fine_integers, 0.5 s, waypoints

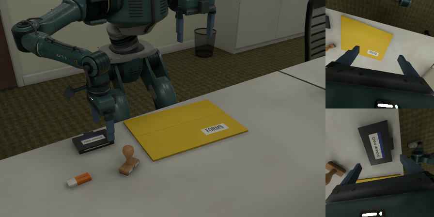R 479 -385 48, -1 0 -100, -100 5 1, 110. L 479 -40 279, 0 0 -100, 0 100 0, 110. Camera 1288 -694 584, -73 48 -49, 55 84 0
47903,-38515,4801,21664,-22690,-114,11000,47915,-3959,27913,-18,31414,-2,11000

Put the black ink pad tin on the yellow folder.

47576,-39238,1524,21599,-22800,-9,9136,47915,-3944,27918,-18,31415,-3,11000
